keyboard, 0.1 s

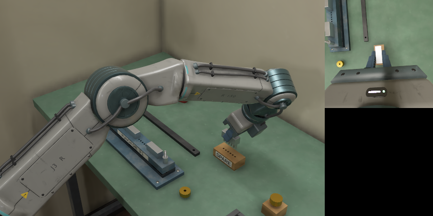R 165 643 803, -30 87 40, 80 1 60, 17. Camera 730, -1 57 82, 100 2 0

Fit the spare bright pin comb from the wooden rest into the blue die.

> a15 r10 w2 x17
